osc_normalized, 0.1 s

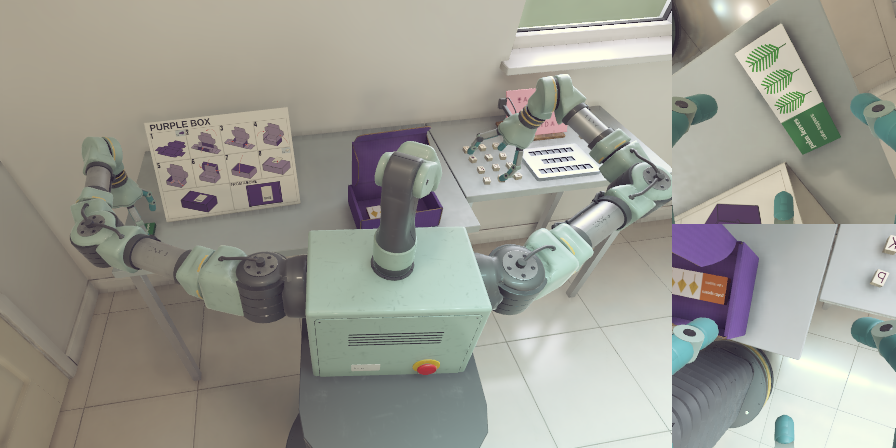R 529 -348 1021, 24 29 -93, -12 -94 -33, 110, tips 0 -63 146, 55 32 147, -55 32 147. L 446 648 892, 0 0 -100, -12 99 0, 110, tips 0 63 147, 54 -32 146, -55 -32 146. Base. Camera -392 91 1724, 70 0 -72, -2 -100 -2

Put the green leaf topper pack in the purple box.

[0.000, 0.000, 0.000, 0.000, 0.000, 0.000, -0.55, 0.000, 0.000, 0.000, 0.000, 0.000, 0.000, 0.000, 0.000, 0.000, 0.000, 0.000, -0.089, 0.000, 0.001, 0.007, -0.40, 0.000, -0.006, 0.000, 0.000, 0.000, 0.000, 0.000, 0.000, 0.000, 0.000, 0.000, 0.000]
